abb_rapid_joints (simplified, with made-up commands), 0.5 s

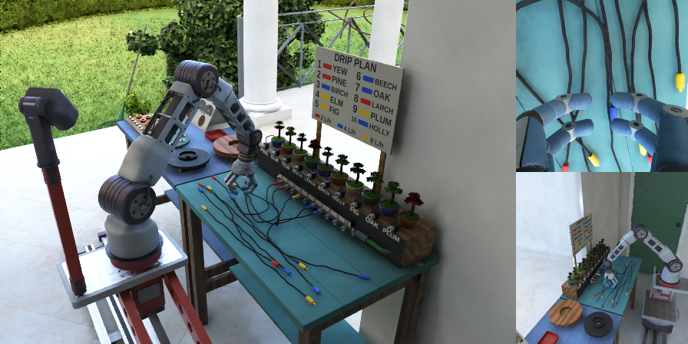R joints 72 41 101 8 47 -153, 468 -499 40, 5 17 -98, 26 95 18, 21, tips 19 -19 130, 18 19 131, -18 19 131, -18 -19 131. Torso joints 408. Base. Camera -831 299 915, 73 -50 -46, -56 -83 0
MoveAbsJ [72.3,41.2,101.3,7.9,46.6,-152.6], v10, fine, tool0;
g_MoveTo 21.2;
Set_thumb [18.6,-18.6,130.3];
Set_index [18.4,18.7,130.7];
Set_middle [-18.4,18.7,130.8];
Set_ring [-18.4,-18.6,130.7];
Set_torso [408.1];
Set_base [0.0,0.0,0.0];

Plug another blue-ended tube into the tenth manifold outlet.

MoveAbsJ [70.4,41.5,101.3,7.5,47.8,-157.4], v40, fine, tool0;
g_MoveTo 21.5;
Set_thumb [18.6,-18.5,130.3];
Set_index [18.4,19.0,130.9];
Set_middle [-18.4,18.4,130.7];
Set_ring [-18.4,-18.8,130.9];
